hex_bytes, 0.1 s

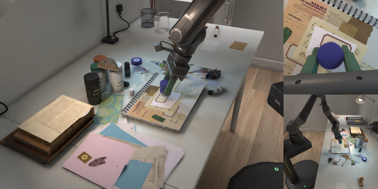R 69 579 868, -37 93 -3, -9 0 100, 41. Camera 1385, -2 57 82, 100 3 0

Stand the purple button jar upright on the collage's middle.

7EA7EA83C800800800A84
